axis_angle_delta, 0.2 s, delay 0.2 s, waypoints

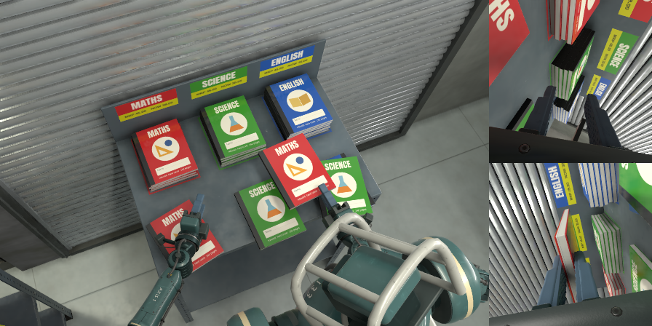R 416 -154 1000, 99 9 5, 4 2 -100, 12. L 513 188 978, 80 -53 -28, 27 -10 96, 36. Base. Camera -15 287 2302, 41 -18 -90, -37 -93 2

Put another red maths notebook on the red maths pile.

right position: 6.2 9.1 0.9; rotation: 0.32 -0.61 0.73 0.7; gripper: 0.0
left position: -8.2 -6.8 2.2; rotation: 0.03 -0.86 0.51 15.8
base: 0.0 0.0 0.0
